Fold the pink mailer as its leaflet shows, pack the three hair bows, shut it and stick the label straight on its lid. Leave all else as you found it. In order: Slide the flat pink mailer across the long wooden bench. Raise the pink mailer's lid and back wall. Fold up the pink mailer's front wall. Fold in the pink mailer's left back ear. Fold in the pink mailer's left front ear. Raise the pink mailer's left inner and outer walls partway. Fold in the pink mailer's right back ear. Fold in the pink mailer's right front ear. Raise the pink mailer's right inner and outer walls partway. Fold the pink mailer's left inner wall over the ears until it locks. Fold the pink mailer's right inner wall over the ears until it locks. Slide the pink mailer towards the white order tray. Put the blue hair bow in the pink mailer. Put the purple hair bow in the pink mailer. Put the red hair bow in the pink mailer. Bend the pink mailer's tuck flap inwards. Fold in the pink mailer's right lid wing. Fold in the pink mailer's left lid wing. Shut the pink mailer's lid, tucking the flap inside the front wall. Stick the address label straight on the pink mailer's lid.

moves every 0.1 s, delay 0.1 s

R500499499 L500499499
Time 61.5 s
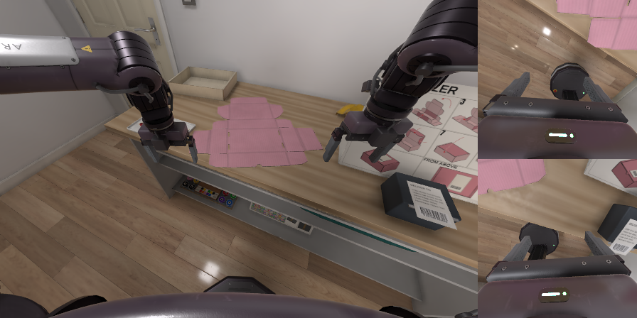C548 R571582320500600500600500497110e604500253 L451598334500600500600500497110e400511281 E502548

E499509
E496528
E494545
E494548
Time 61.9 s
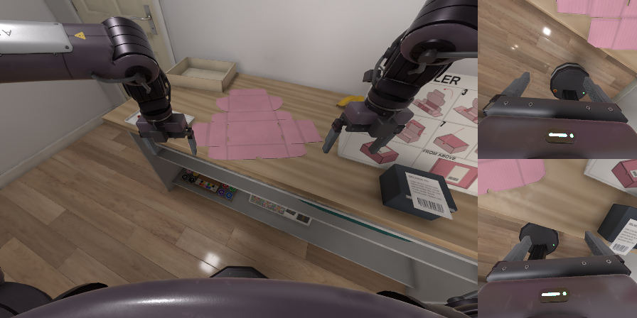C554 R570580323500600500600500498110e604498255 L449596335500600500600500498110e400509281 E501553

hold
hold
hold
hold
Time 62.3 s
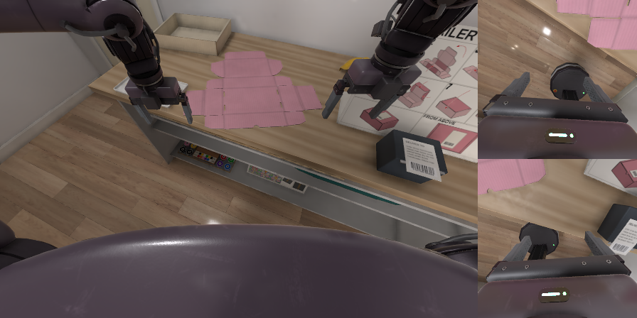C560 R569578325500600500600500499110e604496258 L448593336500600500600500499110e399507281 E500560

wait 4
R500496499e499497502 L499497499e501497502
R500491499e499492502 L499492499e501492502
R499486499e499487503 L500486499e501487502
R499483498e499482503 L500482498e501483502
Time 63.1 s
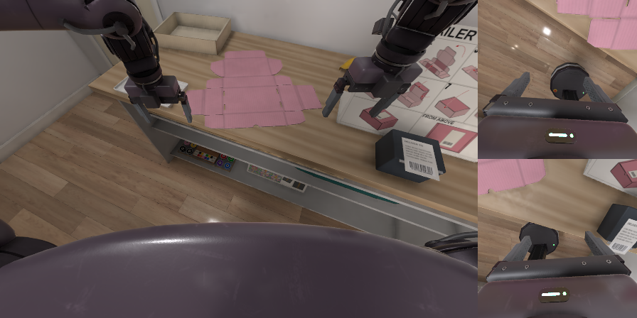C560 R569577325500600500600500499110e604495258 L448593336500600500600500499110e399506281 E500560

R500479498e498479502 L500478498e502480502
R500474499e497477501 L500475499e502478501
R500474499e497477501 L500474499e502478501
R500477499e498479502 L500477499e502479501
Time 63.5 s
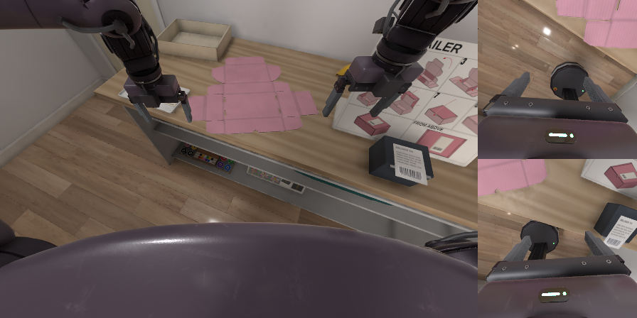C560 R569577325500600500600500499110e603496258 L448592336500600500600500499110e399507281 E500560

R500480499e498480503 L499480499e502481502
R499480499e498480503 L499480499e501481502
R499480499e499480503 L500480499e501481502
R500480499e499480503 L500480499e502480502
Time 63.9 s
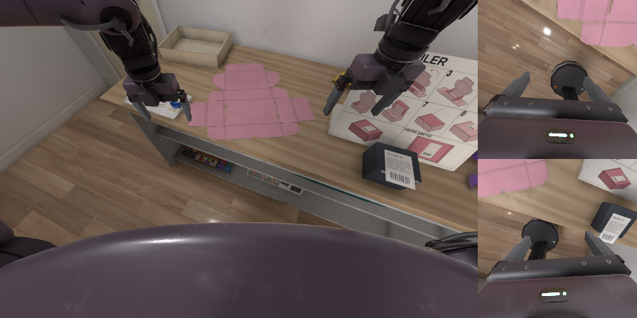C560 R569576325500600500600500499110e603495258 L448592336500600500600500499110e399507281 E500560

R500479499e499479502 L500479499e502480502
R500479498e499479502 L500479499e502480502
R500479498e499480503 L500479498e501480502
R500478499e498479503 L499479498e502480501
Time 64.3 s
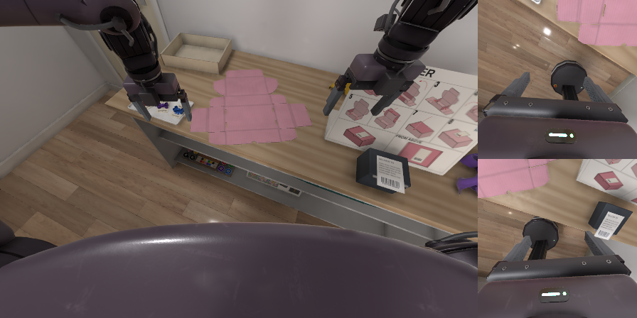C560 R569576325500600500600500499110e603495258 L448592336500600500600500499110e399507281 E500560

R499480499e498480503 L499480499e502480502
R499480499e498480503 L500480499e502481502
R500481499e499481503 L500481499e502481502
R500481499e499481503 L500481499e502481502
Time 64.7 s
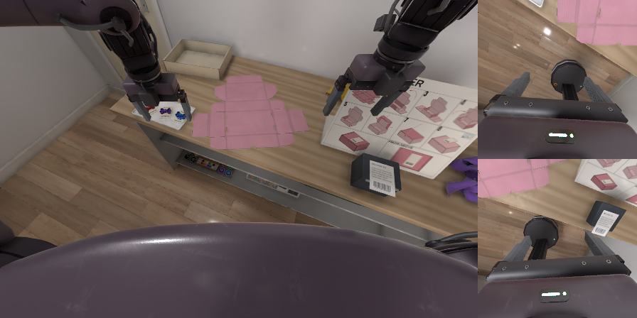C560 R569576325500600500600500499110e603494258 L448592336500600500600500499110e399505281 E500560

R500480498e498480502 L500480499e501481502
R500480498e498480503 L500480499e501481502
R500480499e499480503 L499480498e501481502
R499479499e498479503 L499479498e501480502
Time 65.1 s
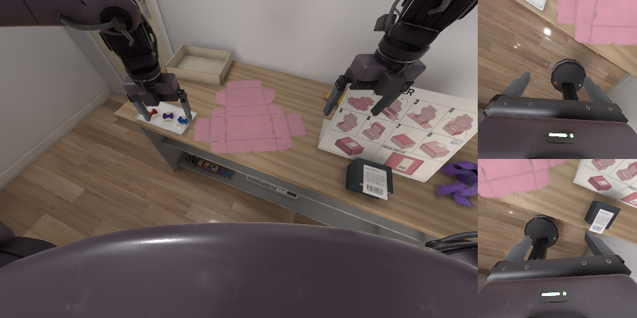C560 R569576325500600500600500499110e603494258 L448592336500600500600500499110e399506281 E500560

R499479499e498479503 L500479499e502480502
R500482498e499481503 L500482499e502481503
R500486498e501483504 L500487499e501483504
R500491499e500489504 L500492498e501489503
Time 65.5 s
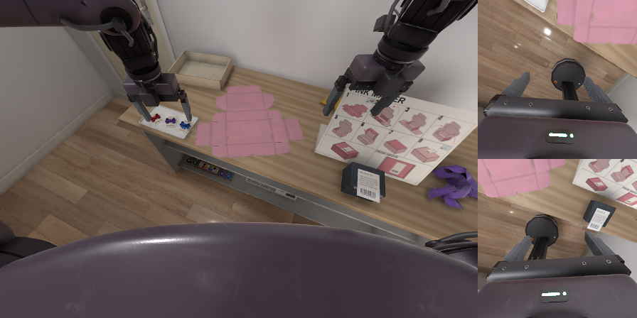C560 R569577325500600500600500499110e604495258 L448593336500600500600500499110e399506281 E500560

L500496498
hold
hold
hold
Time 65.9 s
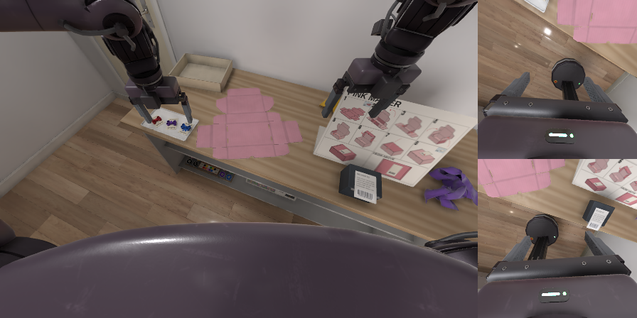C560 R569578325500600500600500499110e604496258 L448594335500600500600500499110e399507281 E500560

hold
B500501499
B504506492
B512515479
B521526465
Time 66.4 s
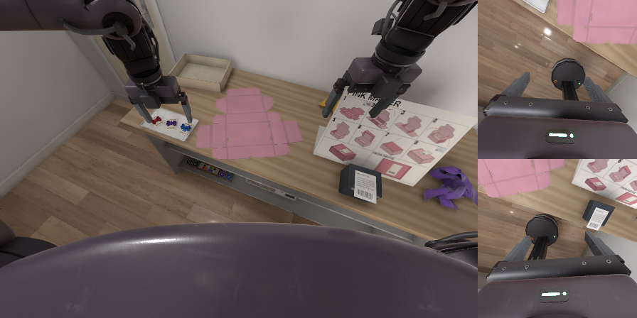C560 R569578325500600500600500499110e603496259 L448593336500600500600500499110e398507282 E500560

B528536453
B533542444
L496501501 B537545439
B537546438
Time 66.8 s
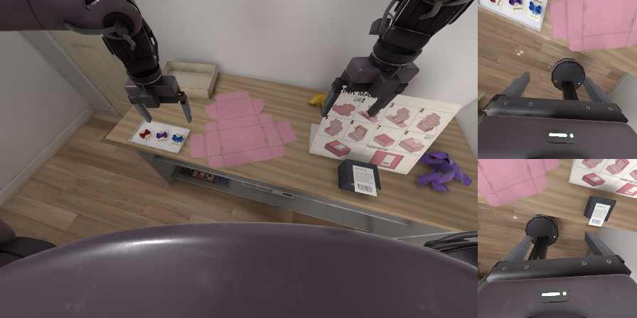C560 R568578326500600500600500499110e602496260 L447594336500600500600500499110e398507282 E500560

B536545439
B532540444
B527533453
B520525465
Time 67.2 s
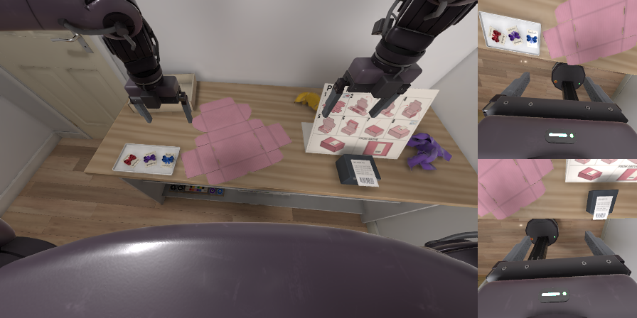C560 R569577325500600500600500499110e604496257 L448594335500600500600500499110e399507283 E500560

B512515479
hold
hold
B500500500
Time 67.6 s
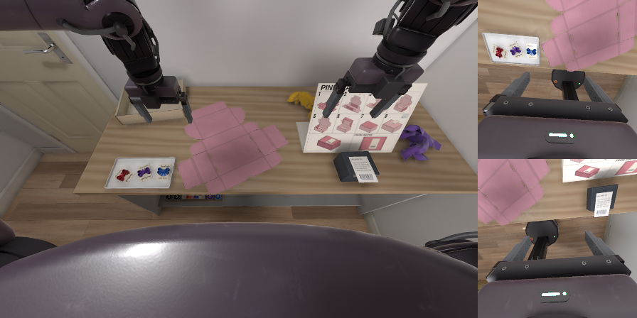C561 R569577324500600500600500499110e606496256 L449594335500600500600500499110e400507279 E500560

R502499499
R501500504501501500500
R505499506502502501500
R513497505504503502500
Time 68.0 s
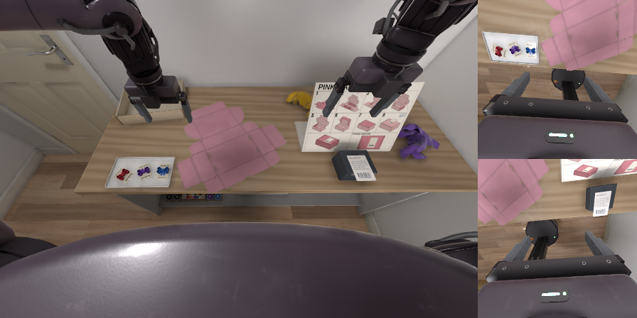C560 R570578326499600501600501498110e605497258 L448594336500600500600500499110e399507281 E500560

R520497503506504503500e512507487
R525497503507504504500e514509484
R528498505508505505500e516512484
R530500507509506505500e518517482
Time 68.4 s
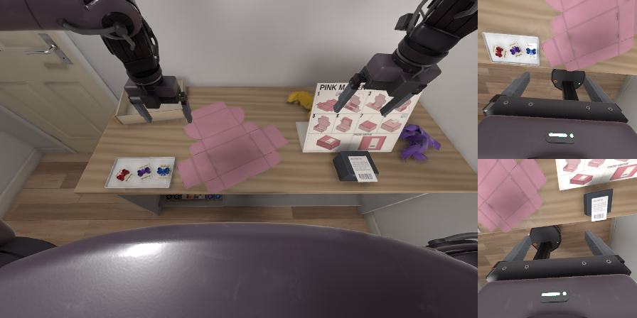C560 R578577328495600509600505494110e610500251 L448593335500600500600500499110e399507281 E500560

R531504508510506506500e520522481
R529508508510506507500e521527481
R527511508510506507500e521532483
R523516508510506507500e520537485
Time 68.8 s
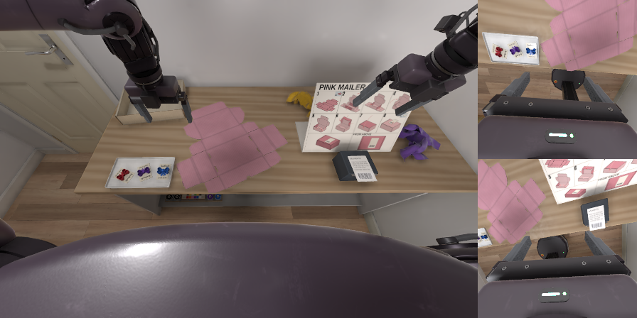C560 R592579332486596526597518485110e622514240 L448594336500600500600500499110e399507281 E500560

R516521510510504508500e518540488
R507524512510503509500e515544493
R497527515509502509500e512547500
R485529518509499508500e509548505
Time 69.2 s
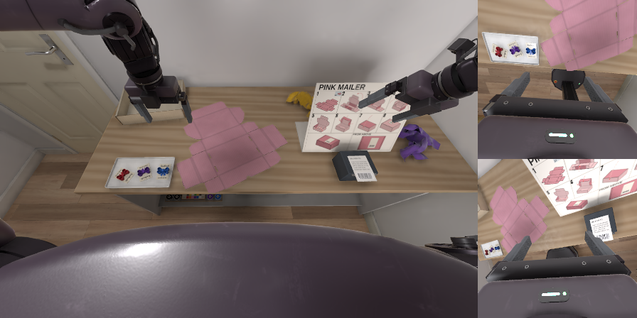C560 R598589338475588541593534484110e628534236 L448593336500600500600500499110e398507281 E500560

R475530521509497507500e505548513
R464530523508496505500e502550520
R454529524508495504500e496551527
R445523526508493503500e491546533
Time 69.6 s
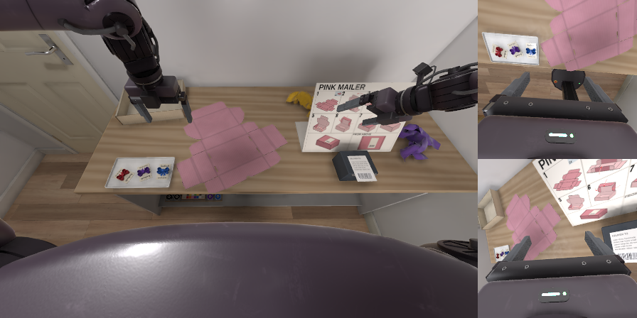C560 R586603349464579550589544493110e629555244 L448593336500600500600500499110e398507281 E500560

R446526522506493498500e488537535
R451530517506494493500e486529534
R455532512506494490500e485523531
R456529509505494488500e483519532
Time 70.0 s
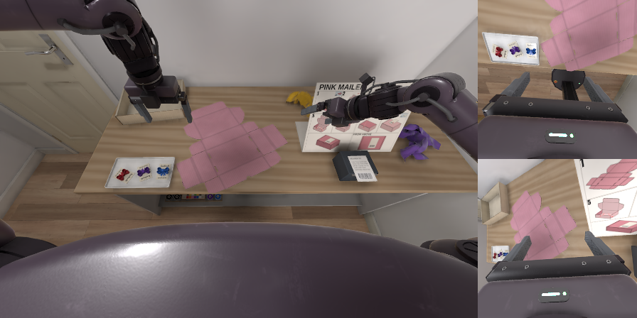C560 R563616359463576553592540507110e624568257 L448593336500600500600500499110e399507281 E500560

R457524506505494488500e482515532
R460519503506493488500e482512529
R463514502506493488500e483509527
R468511501505494489500e483506525
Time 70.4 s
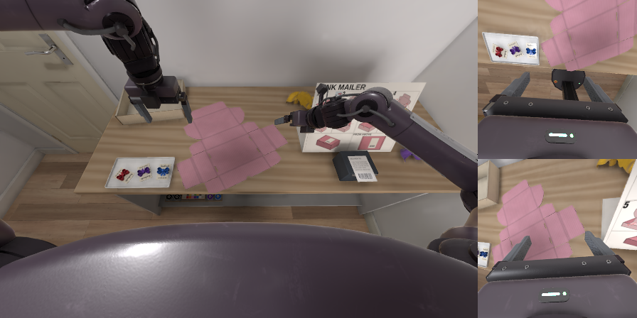C560 R545627362472578556596521519110e616573270 L448593335500600500600500499110e399507281 E500560

R473508500505495490500e485504521
R477506498505495491500e486502518
R482504498504496493500e488501515
R487502498503497495500e491501511
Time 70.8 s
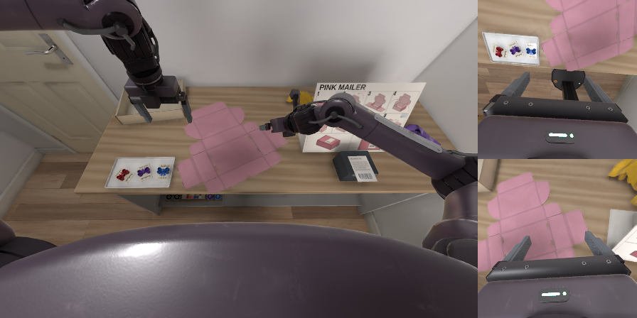C560 R535630362478578559596506527110e612574276 L448593335500600500600500499110e399507281 E500560

R492501498502498497500e493501507
R496500499501499498500
hold
hold
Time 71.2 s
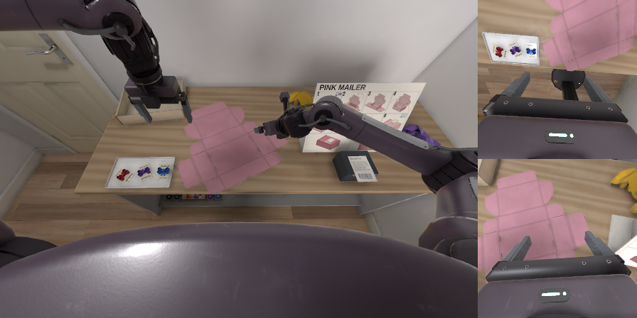C560 R530631362481577561595499530110e609575280 L448594335500600500600500499110e399507281 E500560

hold
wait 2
R500499497
hold
hold
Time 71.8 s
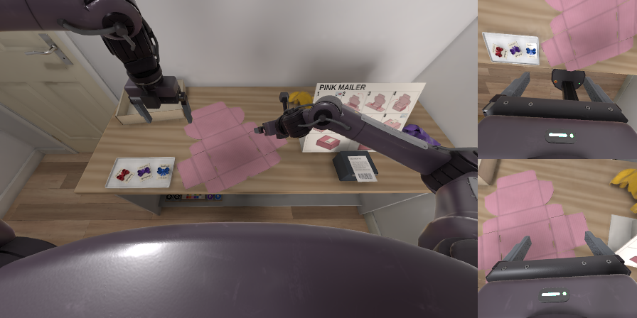C560 R530631362481577561595500530110e610575279 L448594335500600500600500499110e399507281 E500560

hold
R500499499 L500500499
L501501499500501499500
L504504500500503498500
L507508501501504497500e500509507
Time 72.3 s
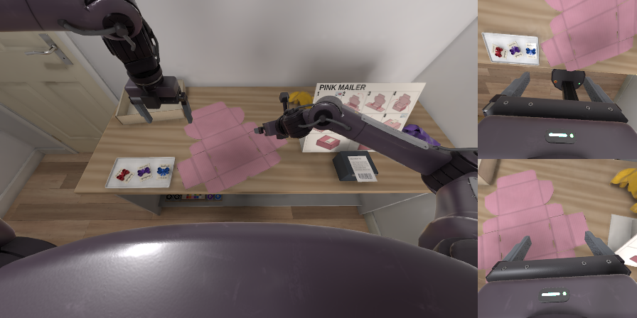C560 R530631362481577561595500530110e610575279 L448594336501600500600499499110e399507281 E500560

L510511502502506496500e499513509
L514514503502508495500e496517510
L517517504503509493500e495520510
L519519505504510492500e494523509
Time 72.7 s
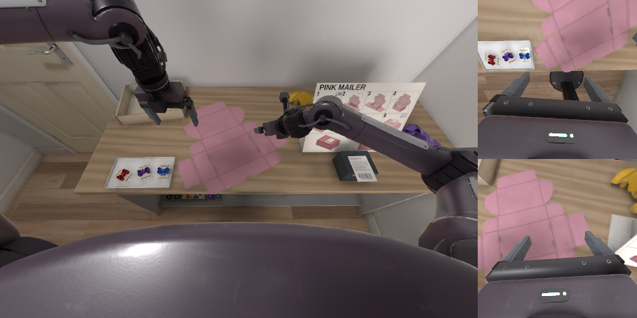C560 R530631362481577561595500530110e610575280 L453599337506600501599494489110e397513284 E500560

L521520505505511491500e493526509
L522521506505510490500e491529508
L521521507506510489500e492532507
L520521507508509489500e490533503
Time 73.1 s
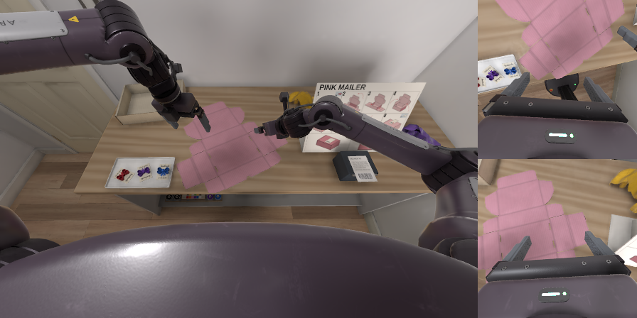C560 R530631362481577561595500530110e610575279 L463609340522597506594480471110e392527287 E500560

L518520508509507489500e489534500
L515519510510505490500e489536498
L511519511511504491500e489535495
Re498500502 L506518512511502492500e489535492
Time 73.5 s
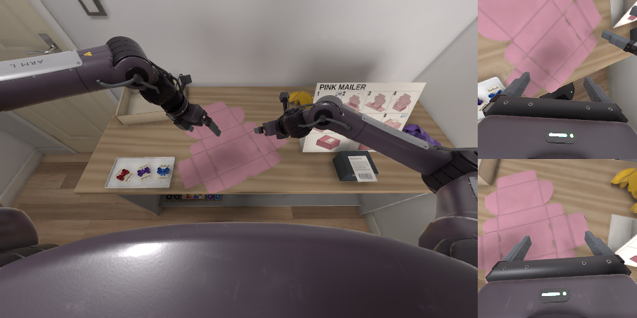C560 R530631362481577561595500530110e610575279 L470617344537592515587472460110e388539287 E500560

L500517512512500494500e490534489
L494517513512498495500e489531485
L488517512511496497500e490527484
L482517512511495500500e491525483
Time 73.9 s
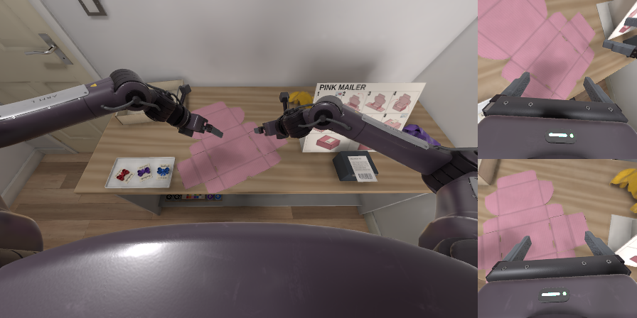C560 R530631362481577561595500530110e610575279 L470627351546583532584471454110e382556279 E500560

L477517511511495502500e491521482
L473516509509494503500e492517482
L472515506508494504500e493516482
L471514504507494505500e494513483
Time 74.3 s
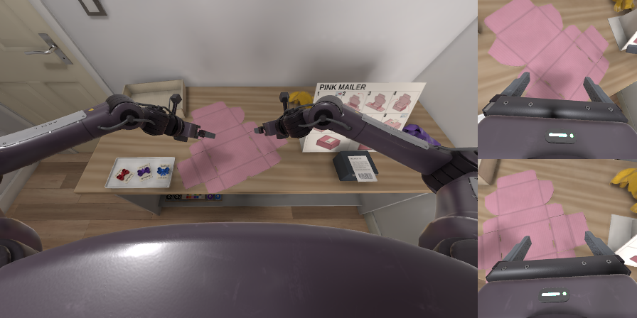C560 R531631362481577561595500530110e610574280 L459634356540579547589481458110e378564271 E500560

L470513503506494506500e495510485
L471511502505494506500e496509486
L474510500504495506500e496506488
L478508499504496505500e497504490
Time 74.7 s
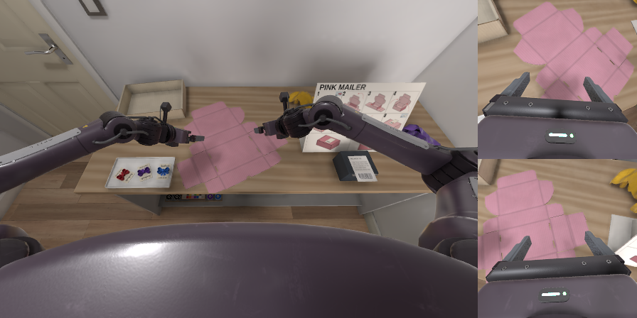C560 R531631362481577561595500530110e610575280 L446640358528577557593492465110e376567264 E500560

L482505499503497504500e498503493
L486504498502498504500e499503495
L492502499
L497501498500499501500
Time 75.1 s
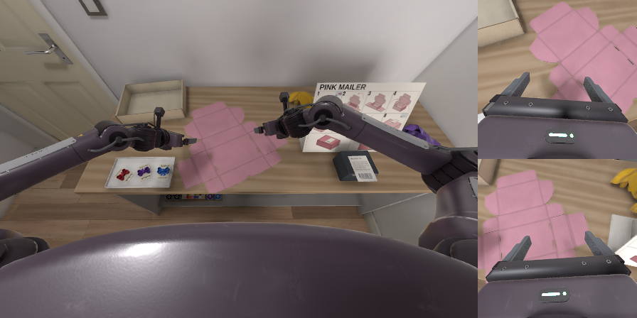C560 R531631362481577561595500530110e610574280 L438643358521576561595500468110e375568261 E500560

hold
L501499499
hold
hold
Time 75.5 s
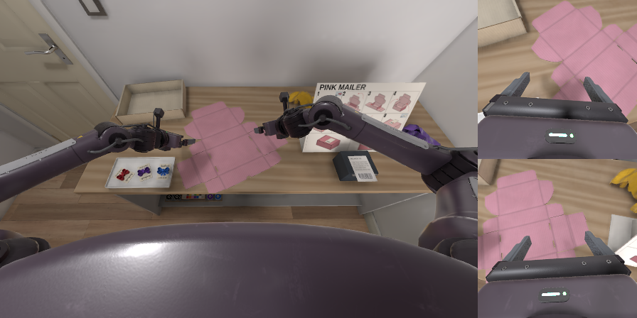C560 R531631362481577561595500530110e610575280 L438643358520577561595500469110e375568261 E500560

hold
hold
L501498498
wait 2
R501500501500500500460 L501499499500500500460
R501502511500500500460 L503499500500501500460
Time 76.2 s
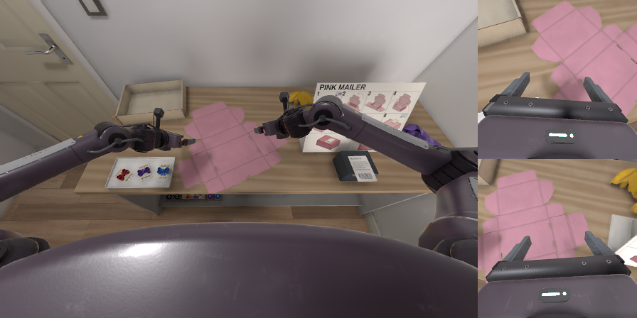C560 R531631362481577561595500530110e610575280 L438643358520577561595500469110e374568261 E500560

R502505522500500501460 L505499500501501500460
R503509534
R503511542501500500460 L502500499500500500460
R503512544501500500460e477502520 L501499500500500500460
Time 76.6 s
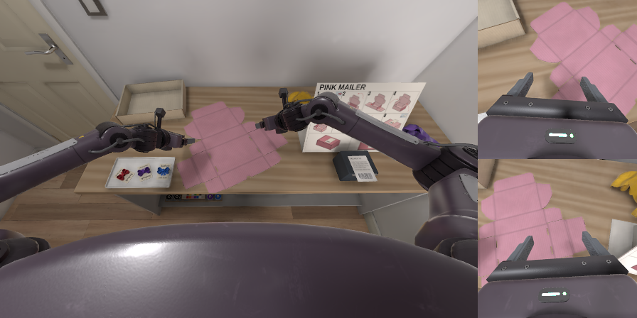C560 R531635374481577561595500530085e604577285 L439643358521576561595500468082e375568261 E500560

R503512544501500500460e475500521 L500499500500500500460
R503511544501500500460e472500522 L500499499500500500460
R503511541500500500460 L500499498500500500460
R503508534500501500460 L500499498500500500469
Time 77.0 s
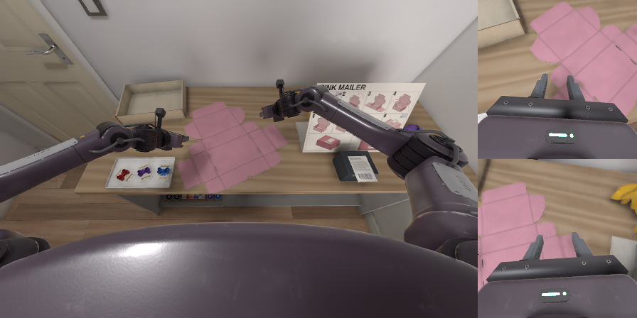C560 R532640392481577561595500530051e596576291 L439643358521577561595500468031e375568261 E500560

R502505524501501500464
R502502511
R502499502
hold
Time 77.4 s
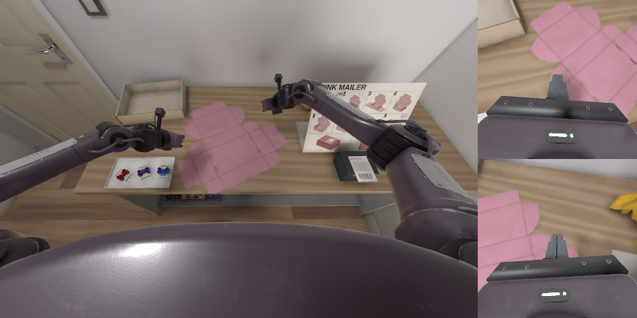C560 R534643403481577562596500529000e588576296 L439643358521577561595500468000e375568260 E500560

hold
R500510499 L500509499
R498521500500499500500 L500520499
R498527500 L500526498
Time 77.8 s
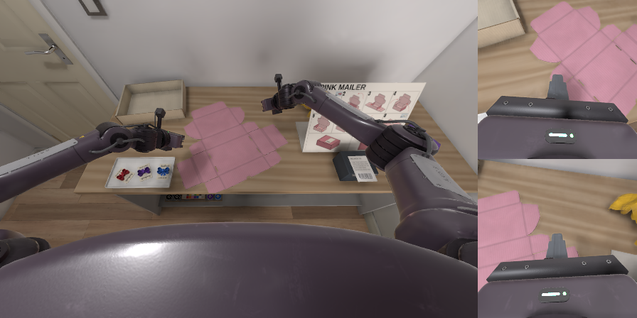C560 R533646403481577561596500530000e586578297 L439646358521577561595500468000e375570261 E500560

R498528500 L499528498500499500500
R498528499500499500500 L499528498
R498528499 L499529497
R499529498 L499529497501499500500
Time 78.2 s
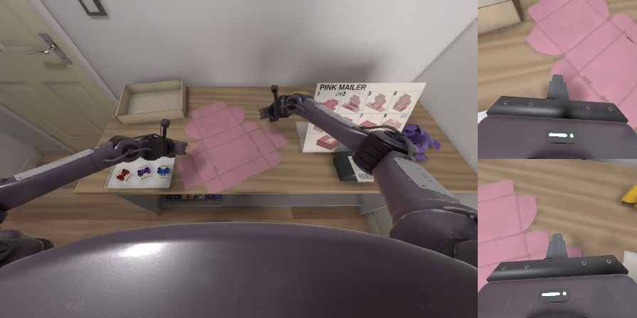C560 R532657404480577561595500531000e581582297 L439657357520577561595500469000e377574262 E500560

R498528499 L500528498
R499524499 L500525498
R499520499500499501500 L499521498
R500517498 L501516499
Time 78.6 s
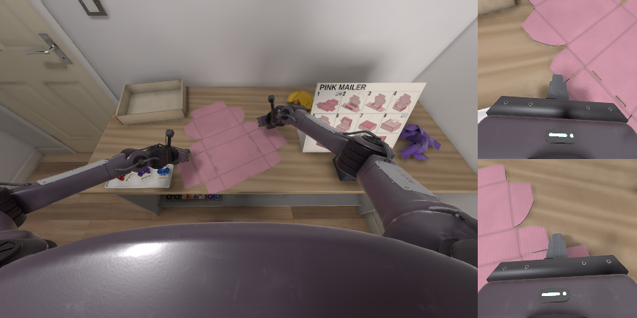C560 R531670404480577561595500531000e573586297 L438670357520576561595500469000e380580263 E500560

R500512498 L502512499e506505507
R500505497 L501506499
L500501499
R501501498
